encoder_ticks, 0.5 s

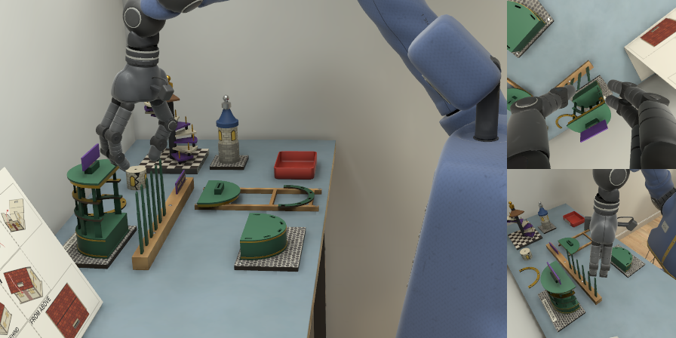R joints 145 -3 -106 87 -69 48 111, 634 261 1037, 13 6 -99, 28 96 9, 54, tips 0 -40 176, 15 37 178, -15 37 178. Torso joints 333. Base. Camera -379 1403 1543, 52 -79 -34, -84 -54 -4
3695,2015,843,3039,1261,2592,3306,54,0,-40,176,15,37,178,-15,37,178,333,0,0,2048

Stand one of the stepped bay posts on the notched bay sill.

3654,2023,850,3084,1282,2535,3349,23,0,-21,177,15,20,178,-15,20,178,333,0,0,2048
